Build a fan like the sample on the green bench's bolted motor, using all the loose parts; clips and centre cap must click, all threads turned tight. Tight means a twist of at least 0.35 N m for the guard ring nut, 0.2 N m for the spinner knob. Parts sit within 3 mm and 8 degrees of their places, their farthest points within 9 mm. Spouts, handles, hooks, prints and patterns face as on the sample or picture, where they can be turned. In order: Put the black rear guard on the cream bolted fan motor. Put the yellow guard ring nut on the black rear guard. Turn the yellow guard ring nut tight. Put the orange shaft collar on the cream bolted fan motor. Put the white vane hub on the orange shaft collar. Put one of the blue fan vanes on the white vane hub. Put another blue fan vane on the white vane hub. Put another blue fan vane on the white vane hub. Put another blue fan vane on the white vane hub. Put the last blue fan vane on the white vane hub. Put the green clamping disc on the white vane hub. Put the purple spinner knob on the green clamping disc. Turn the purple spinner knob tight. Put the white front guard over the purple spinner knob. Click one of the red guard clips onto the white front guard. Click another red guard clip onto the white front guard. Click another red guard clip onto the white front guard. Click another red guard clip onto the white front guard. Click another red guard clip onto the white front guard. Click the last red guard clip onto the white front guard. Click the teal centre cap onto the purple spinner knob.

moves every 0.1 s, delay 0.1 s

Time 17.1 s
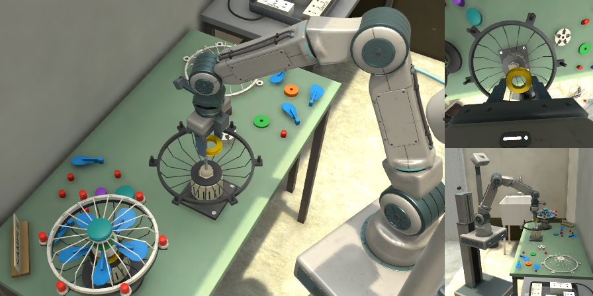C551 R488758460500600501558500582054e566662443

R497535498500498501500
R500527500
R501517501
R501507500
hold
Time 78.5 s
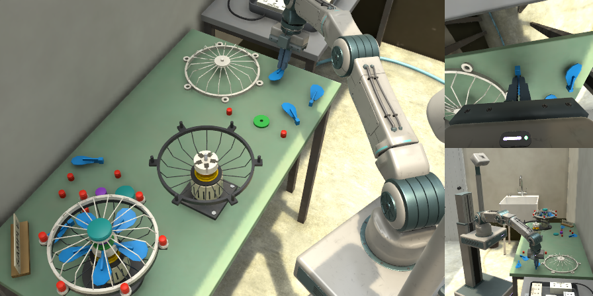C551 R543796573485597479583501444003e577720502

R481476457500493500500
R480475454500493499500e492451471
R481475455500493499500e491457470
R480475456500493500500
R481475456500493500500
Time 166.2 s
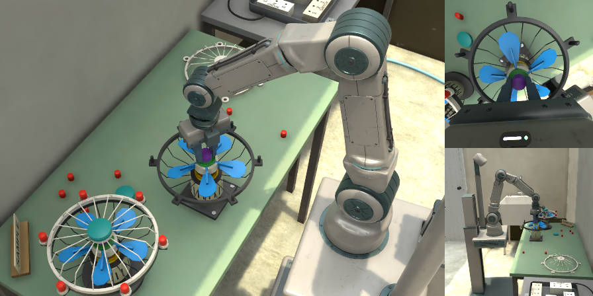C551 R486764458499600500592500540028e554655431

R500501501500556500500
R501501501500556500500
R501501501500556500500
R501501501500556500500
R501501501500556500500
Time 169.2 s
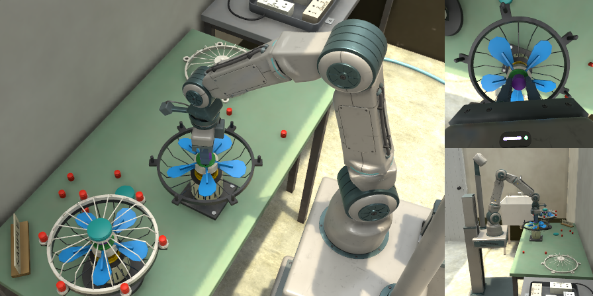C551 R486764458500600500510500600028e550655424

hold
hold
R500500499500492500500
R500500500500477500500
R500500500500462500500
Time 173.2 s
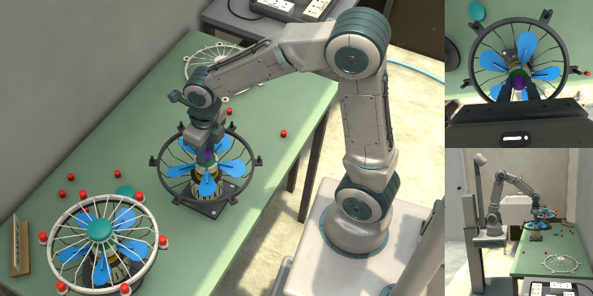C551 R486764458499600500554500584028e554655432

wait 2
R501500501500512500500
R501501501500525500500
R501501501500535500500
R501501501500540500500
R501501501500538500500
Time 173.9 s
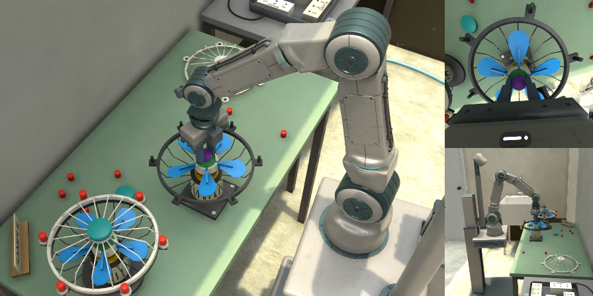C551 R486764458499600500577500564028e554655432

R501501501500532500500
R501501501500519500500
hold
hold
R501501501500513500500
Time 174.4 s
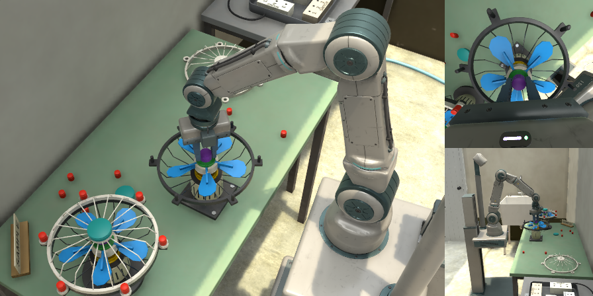C551 R486764458500600501597500525028e553655431

R501501501500526500500
R501501501500535500500
R501501501500539500500
R501501501500538500500
R501501501500532500500
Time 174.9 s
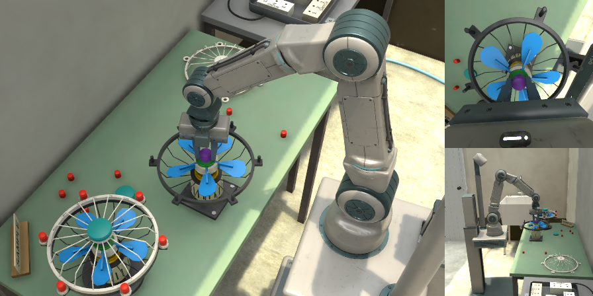C551 R486764458500600501598500480028e553655431

R501501501500519500500
R501501501500508500500
hold
hold
R501501501500502500511
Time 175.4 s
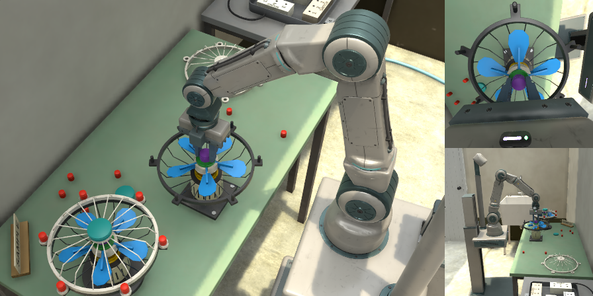C551 R486764458500600500589500454028e553655431

hold
hold
hold
hold
hold
R500493500
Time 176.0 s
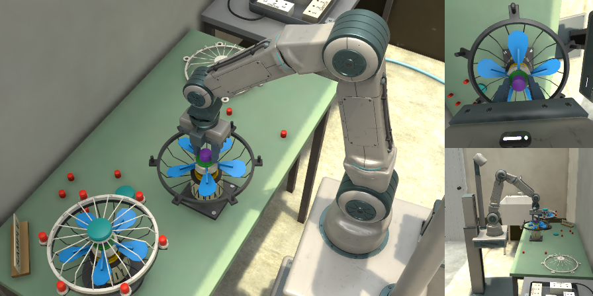C551 R486765458500600500588500452039e553655431

R500486502
R501480512500501500500
R502479525
R503488540500501500500
R504499551500502500500
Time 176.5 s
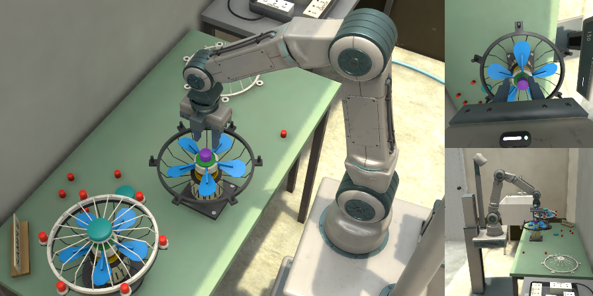C551 R487756465500600501587500451039e555654430

R504506557500502500500
R505508557500502500485
R505509556e480510522
R505511556500502500500
R504514555
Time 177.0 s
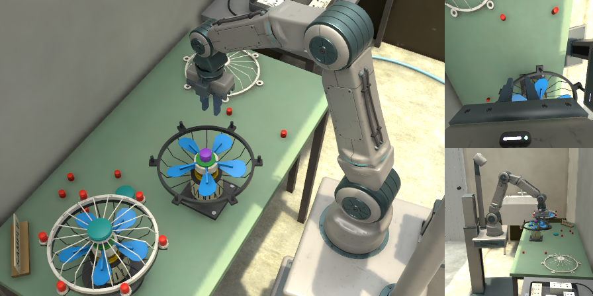C551 R489760495500600500586500449024e547658441

R505516556501502500500
R505517555
R504517554501502501500
R504517554
R505517554500502500500
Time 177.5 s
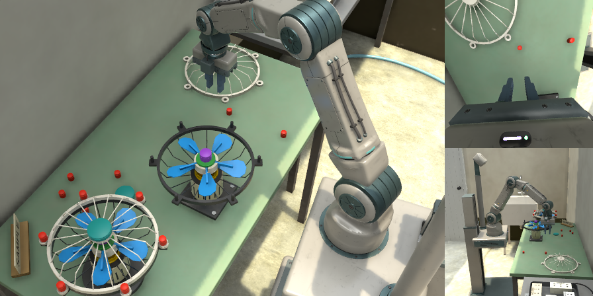C551 R491768521500600500584500446024e538667458

R505517554
R505518555501502500500
R504518555
R504517554501502500500
R504517554500502500500
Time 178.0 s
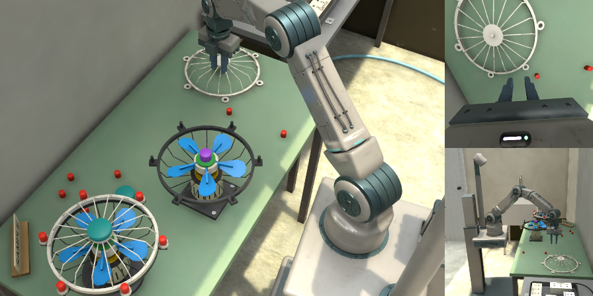C551 R494778553500600500582500443024e533683478

R505517553
R504518549501501501500
R503517541501502501500
R501515525
R500513511
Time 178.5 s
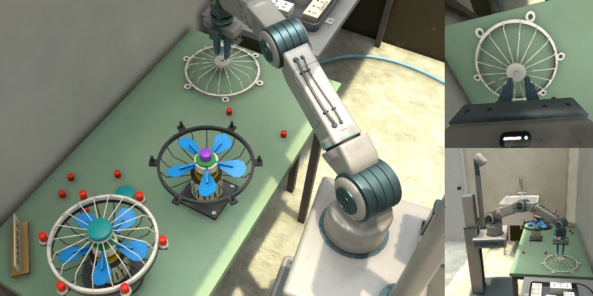C551 R497787577500600500580500441024e532708497

R499507502
R500502500
hold
hold
R500503500
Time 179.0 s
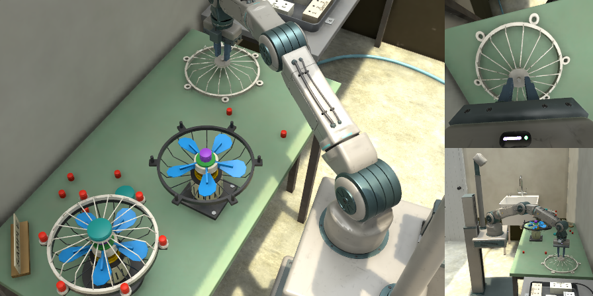C551 R497790578500600500580500441024e532713499

R500506500
R500508500
R500507500
hold
hold
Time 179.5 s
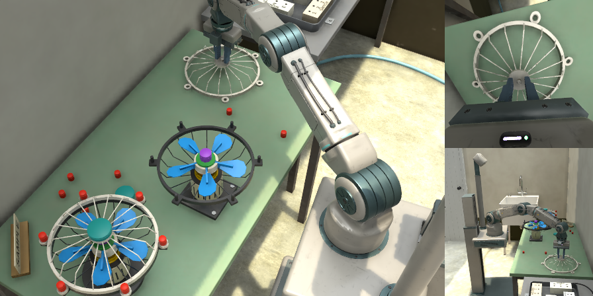C551 R497793578500600500580501441024e532714500

R500500500500500500476
hold
hold
hold
R500499500
R500494499
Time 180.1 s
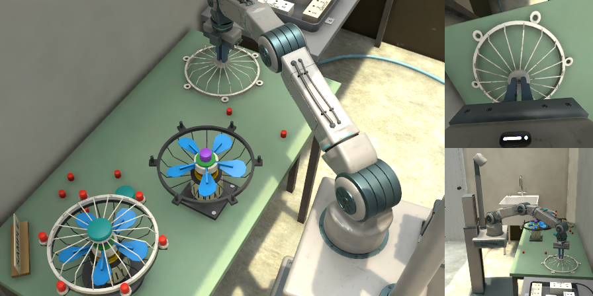C551 R497793579500600500581500441008e532714500

R500487498
R499476491500499500500
R498467482500498500500e498467482
R497463469500496500500
R496464460500495500500
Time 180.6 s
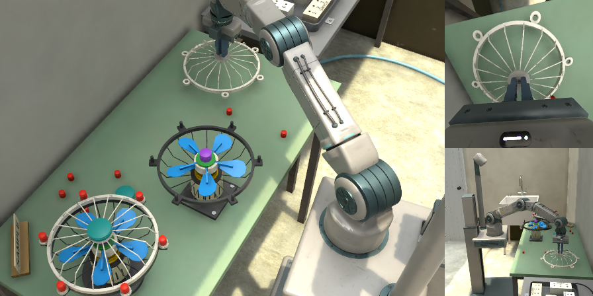C551 R496784575500600501581501442008e532706496

R497465456500495500500
R497464456500496499500
R496464455499496499500
R496465455499495500500
R497466456499495500500
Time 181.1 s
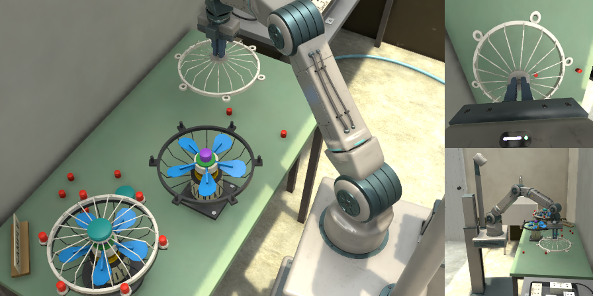C551 R494764550500600501586500449008e534682478

R496466455500495500500
R495469453500495500500
R496473451500495500500
R496479449499494500500
R495484447499494499500
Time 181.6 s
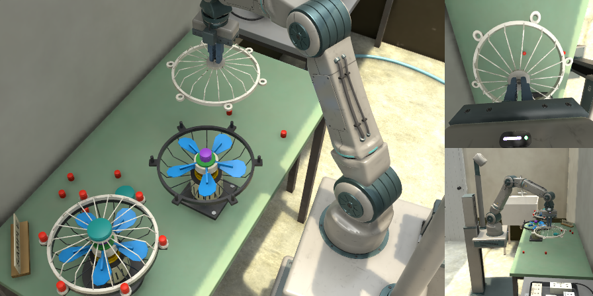C551 R492748526499600501591501458008e542666458

R495489445499494499500
R495493445500494500500
R496495445500494500500
R496496444500494500500
R495498444499494500500
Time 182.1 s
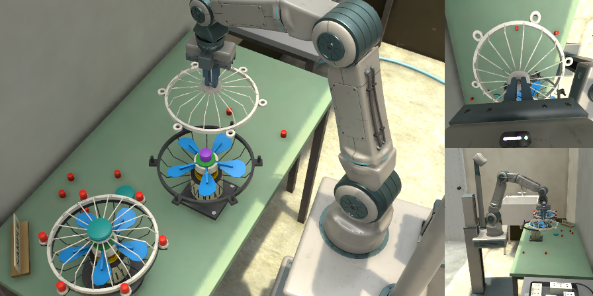C551 R489743497500600501595500468008e551657442

R495501444499494500500
R495504444499494500500
R495505445500494500500
R496507451500494500500
R497509459499495500500
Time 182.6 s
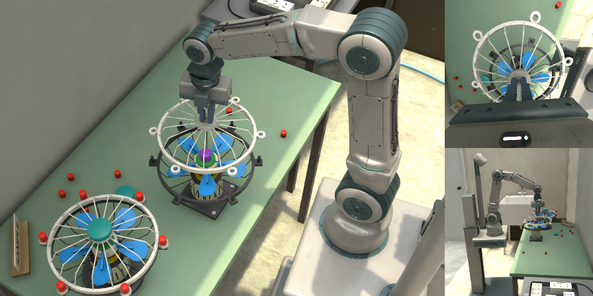C551 R487745467500600501598501479008e559653430

R498512475
R499512490
R500508499500500500500
R500502500
hold
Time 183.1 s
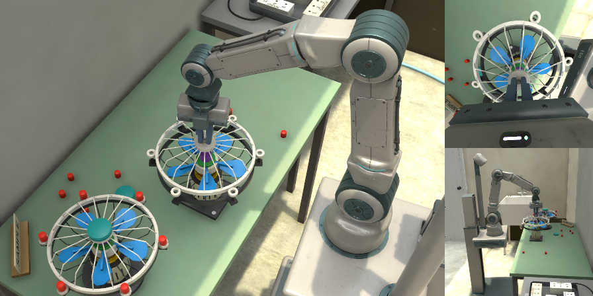C551 R486750458500600500598500482008e560653428

hold
R500503501
R500506501
R500509501
R500509501
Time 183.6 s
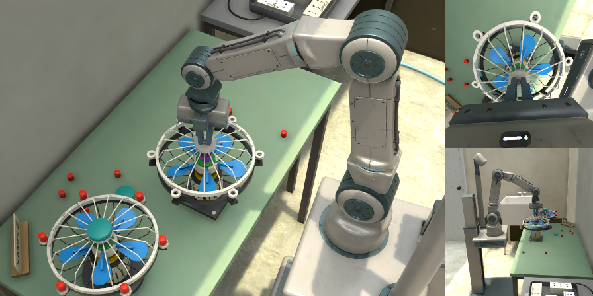C551 R486751458500600500598500482008e559653428

R500509500
R500509500
R500509500
R501507500
R500504500
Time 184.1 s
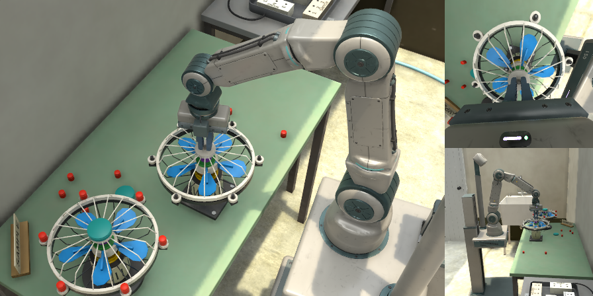C551 R486756458500600500598500482008e557654429

hold
hold
R500501500500500500511
hold
hold
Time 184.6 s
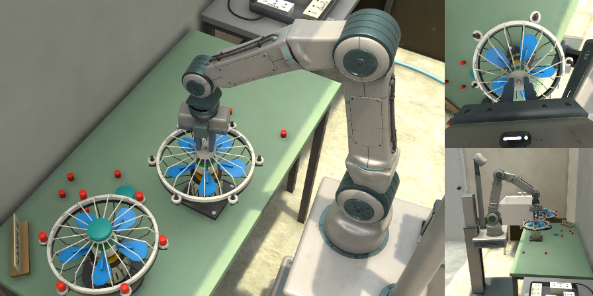C551 R486757458500600500598500482019e557654430

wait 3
R500494500
R498489500500500500514
R488485498
R475485496
R461491494
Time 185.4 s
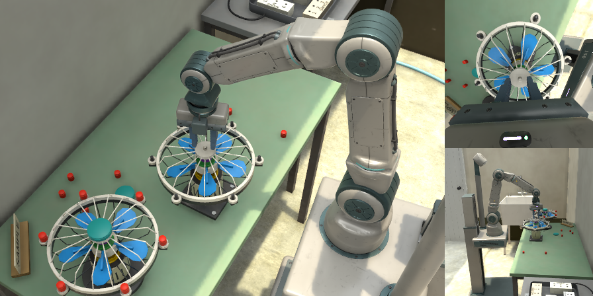C551 R484753458499600500598501482033e557654429

R452498492500501500500
R447503491
R446504491
R448507491500501500500
R449512491e456522503
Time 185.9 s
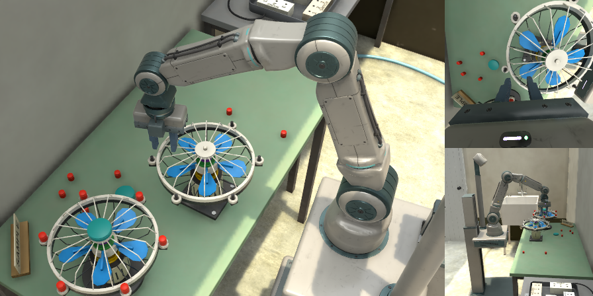C551 R459751454500600500598500481033e539660434

R450518491500501501500
R451523491500501501500
R454527493
R456530493
R457531493500501501500
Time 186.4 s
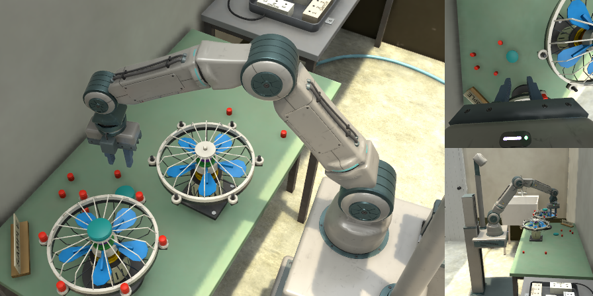C551 R433761450500600500598500479033e516674436

R457532493
R458533494
R461534494500501500500
R471535495
R483537497
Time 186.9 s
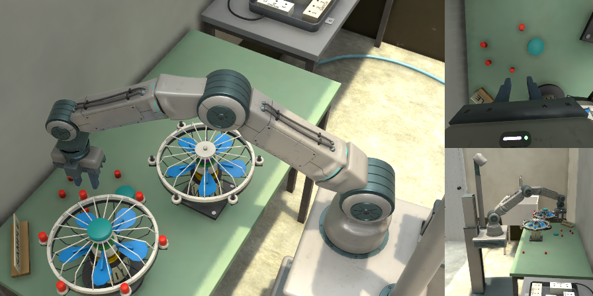C551 R411779446500600500598500478033e496696436

R493537499
R498535500
R499527500
R500517501
R501507501
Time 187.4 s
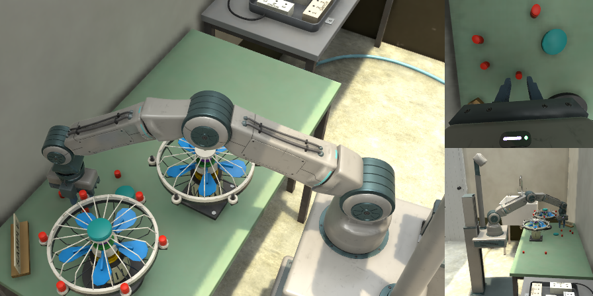C551 R407796445500600500597500477033e489708436

hold
R500500500
hold
hold
R500502500
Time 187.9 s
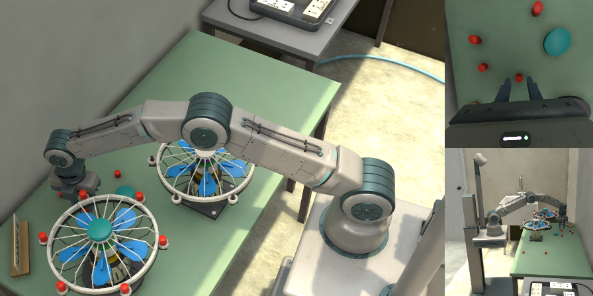C551 R407799445500600500597500477033e489709437

R500505500
R500509500
R500510500
R500509500
R500507500
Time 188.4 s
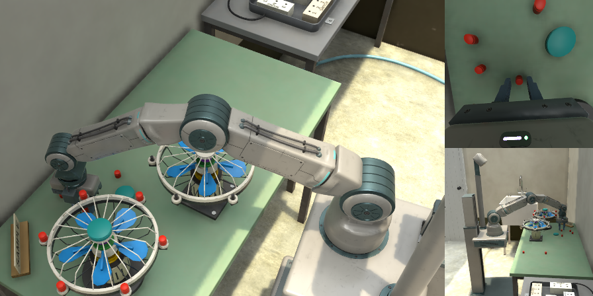C551 R407802445500600500597500477033e488710437

R500505500
hold
hold
R500499500500500501466
hold
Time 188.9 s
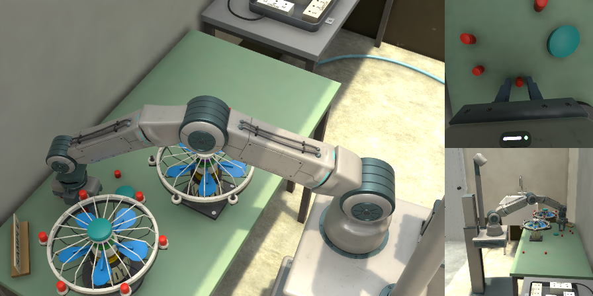C551 R407804445500600500597500478033e488711437

R501499500500500500500
hold
R500499500
R500495500
R500488500
R500476500
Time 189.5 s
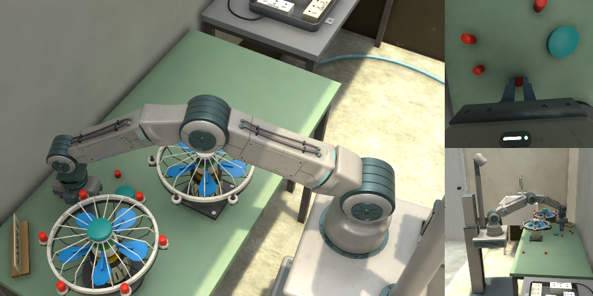C551 R407803445500600500597500478016e488710437

R500465500
R502456500
R506451499500501500500
R516452496500502500500
R526456494500504499500
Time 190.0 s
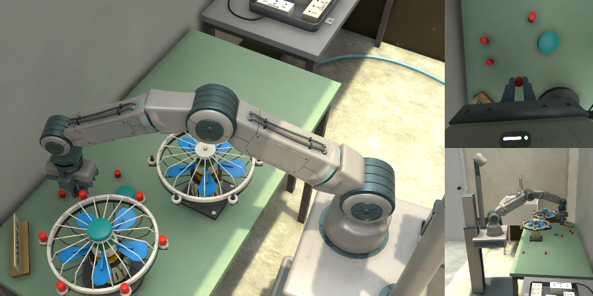C551 R408785445499600500597501477016e492701436

R533459492500505499500
R536462491500505500500
R540465490500505500500
R542469490500505499500e538462489
R545475490500506499500e539465488
